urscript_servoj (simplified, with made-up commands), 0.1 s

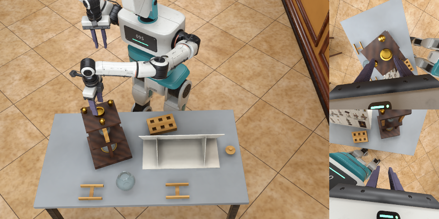R joints 145 39 -99 113 -41 98 40, 290 -140 505, 0 0 -100, 56 -83 0, 32. L joints 107 5 -90 54 -77 101 -17, 553 35 402, 1 -1 -100, -92 -39 -1, 70. Torso joints 398. Base. Camera 1207 873 1655, -51 -35 -79, -55 84 -2
right: servoj([2.5360, 0.6790, -1.7318, 1.9734, -0.7082, 1.7061, 0.6975])
right: rq_move(191)
left: servoj([1.8760, 0.0903, -1.5660, 0.9368, -1.3435, 1.7582, -0.3021])
left: rq_move(115)
set_torso([0.398])
set_base([0.000, 0.000, 0.0000])

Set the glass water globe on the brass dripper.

left: servoj([1.8955, 0.1384, -1.5596, 0.8870, -1.3420, 1.7728, -0.2998])
left: rq_move(103)
set_base([0.000, 0.000, -0.0003])
